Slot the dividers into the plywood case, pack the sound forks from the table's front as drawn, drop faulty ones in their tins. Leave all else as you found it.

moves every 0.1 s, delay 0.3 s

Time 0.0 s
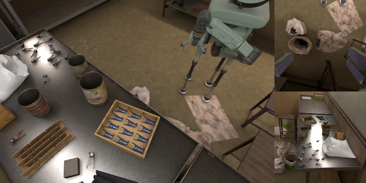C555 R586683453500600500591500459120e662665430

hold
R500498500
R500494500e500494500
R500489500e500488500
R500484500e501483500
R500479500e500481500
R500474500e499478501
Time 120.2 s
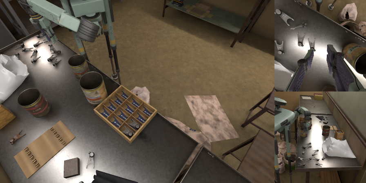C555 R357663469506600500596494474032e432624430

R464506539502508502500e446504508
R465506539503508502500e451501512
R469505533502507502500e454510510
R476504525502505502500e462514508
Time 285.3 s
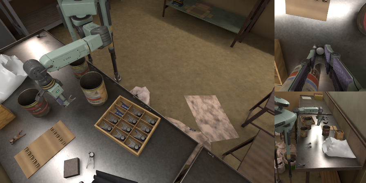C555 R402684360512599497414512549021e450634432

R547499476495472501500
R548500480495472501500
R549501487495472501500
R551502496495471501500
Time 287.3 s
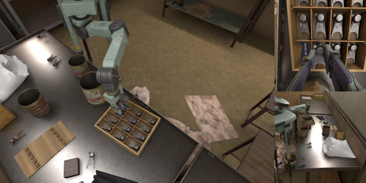C555 R473690356512599492446500416021e472638450

R500517500
R500514500
R500510500
R500506500
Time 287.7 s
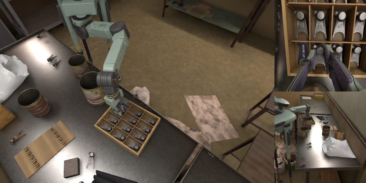C555 R473697356513599493447501415021e473640450

hold
hold
R500500501
hold
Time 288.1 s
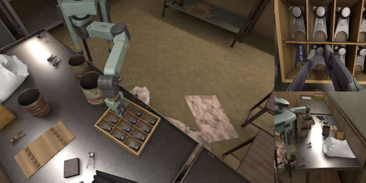C555 R472701356513599492447500415021e474642450

hold
R500500500500500500510
hold
hold
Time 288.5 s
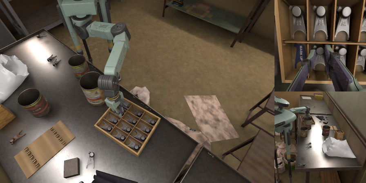C555 R473702356513599493447500415021e474642450

hold
hold
R500500499500500500492
hold
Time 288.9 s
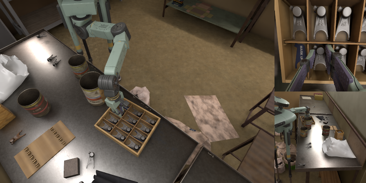C555 R473701356513599493447500415027e474642450

R500496500
R500490500
R500482500
R499478500
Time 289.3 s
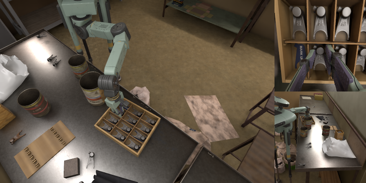C555 R473701356513599493447500415023e474642450

R495475503500502500500
R490473507501505500500
R486464510501508501500
R485454511501510501511e496484506
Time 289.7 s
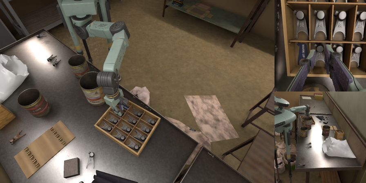C555 R472693356513599492446500416022e472638451

R485448512501511501500e495484506
R484449512502511500500e491482503
R479453515502511500500
R472456519502512501500
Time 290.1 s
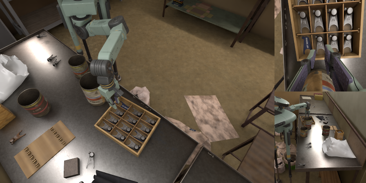C555 R467679360511599492438501422022e471633453

R467468524502512501500e500491509
R461478528501513501500e506498511
R458490531501512501500e508498514
R455496534501512501500
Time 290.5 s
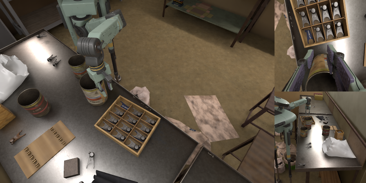C555 R458658366509599492425502434033e468624456

R456500534502511501500
R456501534502510501500
R455501534501511501500
R455501535501511501500
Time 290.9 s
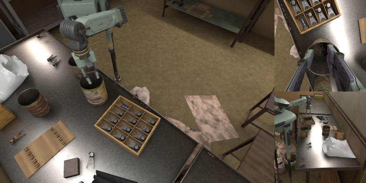C555 R438652382507599491413502451033e472622463

R455501536502511502500e502508493
R455501536502511502500e502512488
R456503535501511502500e498506490
R456504536501511501500e495499493
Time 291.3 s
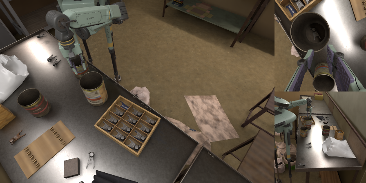C555 R421652395506599491407502464033e472620466

R456507537501511501500
R458509537501511501500
R458512537501511501500e491507479
R459513537501511502500e488510473
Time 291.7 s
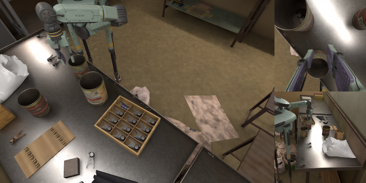C555 R402652411503600491402501480033e471622463

R460514536501511502500e485503478
R460514538501511501500e480505472
R460514539501511501500e475506468
R461515538501510501500e469507465
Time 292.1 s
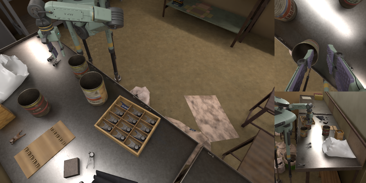C555 R385657427501600491400501497033e467623455

R462514539501510502500e465504468
R461514540501511502500e458505467
R462514540500511501500e450506467
R462515541500512501500e443507468
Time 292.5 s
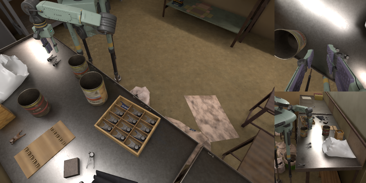C555 R368663443500600491401501513033e456624443

R463514540501511501500e439508472
R463514542501511501500e433508477
R464514542500511501500e431508484
R464514542500511502500e427513489
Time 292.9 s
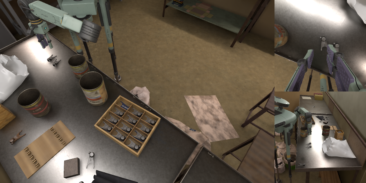C555 R352669461497600491404500529033e434625430

R465514542500511501500e431507498
R465514542500511501500e434503507
R465513543500511501500e433508511
R465513544500511502500e436507517
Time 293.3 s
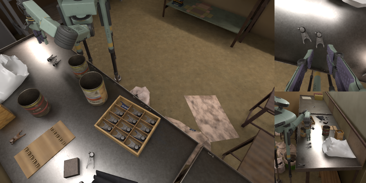C555 R336675479495600491411499545033e403629423

R466514543500511502500e438513520
R465514544500511501500e439515525
R466514543499510501500e448508529
R466514543499511502500e454503533
